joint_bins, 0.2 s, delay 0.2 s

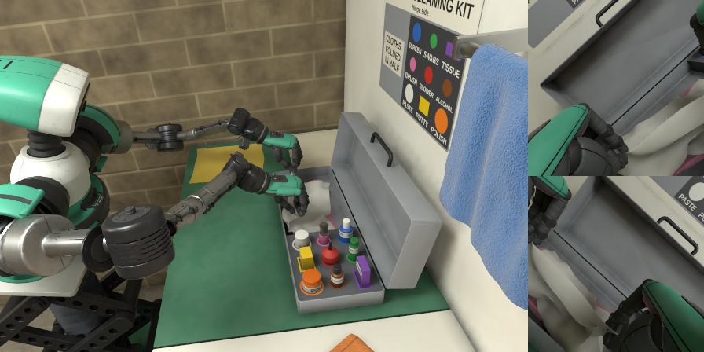R joints 115 25 -108 96 -134 58 -98, 638 9 88, 26 3 -96, 95 16 26, 0, tips 15 32 124, 21 48 125, 8 47 126, -13 47 122, -28 49 109. L joints 61 44 -39 102 37 -66 31, 659 194 95, 27 -3 -96, -95 16 -27, 0, tips 16 -38 123, 22 -48 125, 3 -44 124, -13 -47 122, -28 -49 109. Torso joints 166. Base. Camera 546 -767 707, 2 84 -55, 99 -8 -10

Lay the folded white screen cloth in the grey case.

124 126 126 123 118 124 132 0 128 128 128 128 128 128 128 128 128 128 128 128 128 128 128 127 124 127 120 123 137 127 0 128 128 128 128 128 128 128 128 128 128 128 128 128 128 128 128 128 128 128
